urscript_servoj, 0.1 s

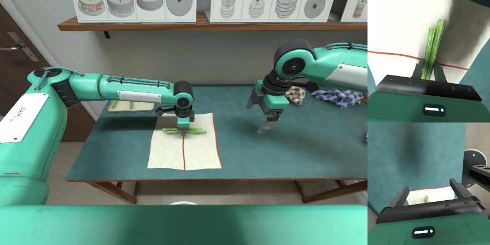R joints 111 60 -99 127 103 -91 -25, 446 -259 944, 0 0 -100, -100 -1 0, 110. L joints 90 20 -98 108 87 -82 -1, 491 -1 805, 0 -1 -100, 100 2 0, 28. Torso joints 508. Base. Head 0 50. Camera 132 -2 1294, 64 0 -77, 0 -100 0
servoj([1.9346, 1.0529, -1.7272, 2.2159, 1.8029, -1.5894, -0.4332]) # right
rq_move(0) # right
servoj([1.5726, 0.3493, -1.7127, 1.8803, 1.5221, -1.4231, -0.0208]) # left
rq_move(190) # left
set_torso([0.508])
set_base([0.000, 0.000, 0.0000])
set_head([-0.0016, 0.8739])

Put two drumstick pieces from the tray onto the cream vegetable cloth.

servoj([1.5635, 0.3489, -1.7180, 1.8762, 1.5117, -1.4170, -0.0229]) # left
rq_move(199) # left
set_base([0.000, 0.000, 0.0001])
set_head([-0.0016, 0.8713])
